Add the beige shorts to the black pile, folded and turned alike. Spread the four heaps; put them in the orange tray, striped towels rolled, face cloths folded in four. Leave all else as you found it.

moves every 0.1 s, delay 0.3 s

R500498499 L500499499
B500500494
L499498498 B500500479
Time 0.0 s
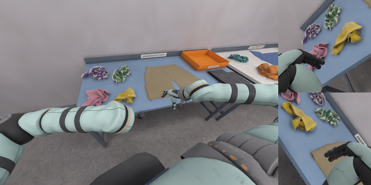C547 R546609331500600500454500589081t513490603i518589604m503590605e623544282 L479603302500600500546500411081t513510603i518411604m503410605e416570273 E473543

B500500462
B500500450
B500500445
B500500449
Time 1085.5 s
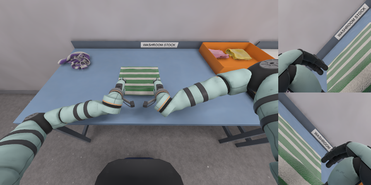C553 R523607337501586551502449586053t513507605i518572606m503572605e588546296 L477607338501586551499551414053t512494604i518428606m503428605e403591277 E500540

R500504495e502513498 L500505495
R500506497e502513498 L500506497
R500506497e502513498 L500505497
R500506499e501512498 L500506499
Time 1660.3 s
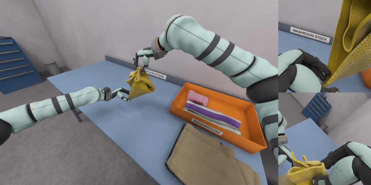C538 R501546348484598514427479565018t514527605i518546605m504567605e587535297 L488592353586550487485500401023t513480604i518444605m503444605e398563280 E494526

Lt500496500i500505500m500505500
Lt500496500i500505500m500505500
Lt500496500i500505500m500505500
Lt500496500i500505500m500505500
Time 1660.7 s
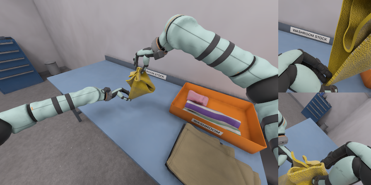C538 R501546348484598514427479565018t514527605i518546605m504567605e587535297 L488592353586550487485500401013t513475604i518449605m503449605e398563280 E494526

Lt500495500i500505500m500505500
Lt500495500i500506499m500505500
Lt500495500i500506499m500505500
Lt500493500i500506498m500505500
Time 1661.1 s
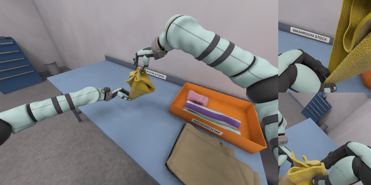C538 R501546348484598514427479565018t514527605i518546605m504567605e587535297 L488592353586550487485500401004t513471604i518455606m503455605e398563280 E494526

Lt500496499i499503499m500501499
Lt502480492i498513494m501507496
Lt505465483i496522489m502513493
L500500499t507456474i496528483m502516491
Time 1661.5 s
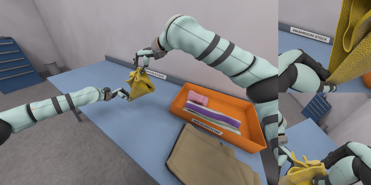C538 R501546348484598514427479565018t514527605i518546605m504567605e587535297 L488592353586550487485500401000t512471606i519458606m503459606e398563280 E494526

L499502499
L499503499t507457474
L499504499
L499504499
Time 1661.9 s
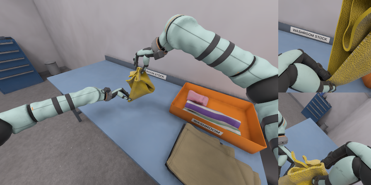C538 R501546348484598514427479565018t513527605i518546605m504567605e587535297 L487593353586550487485500401000t512470606i518459605m503462605e398563280 E494526

L499503499
L499503499
L499503499
L499503499
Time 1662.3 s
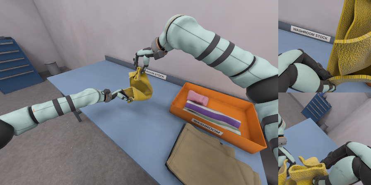C538 R501546348484598514427479565017t513527605i518546604m504567605e587535297 L487595353586550487485500401000t512470606i518459605m503462605e398565279 E494526

L499503499
L499503499
L499503499
L499502499
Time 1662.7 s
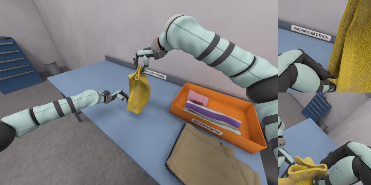C538 R501546348484598514427479565017t513527605i518546604m504567605e587535297 L486597353586550487485500401000t512470606i518459605m503462605e398567279 E494526

hold
hold
hold
hold
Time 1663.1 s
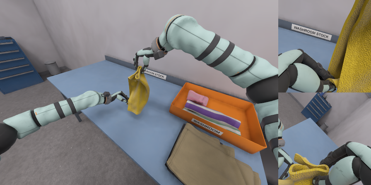C538 R501546348484598514427479565017t512527605i518546604m504567605e587535297 L486599353586550487485500401000t512470606i518459605m503462605e398569279 E494526

L500499499t506463479i496522487m501509493
L499500499t503484492i499504496m500494499
L499501499t501507498i500484500m500477502
Lt501516499i500479500m500477500
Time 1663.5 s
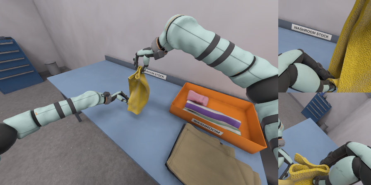C538 R501546348484598514427479565017t512527605i518546604m504567605e587535297 L486599353586550487485500401000t512470606i518459605m503462605e398569279 E494526

L500500500t501519500i499478500m500479500
L499500500t500514501i499487500m500490499
L498499499t500505501i499496500m500497500
L497498499
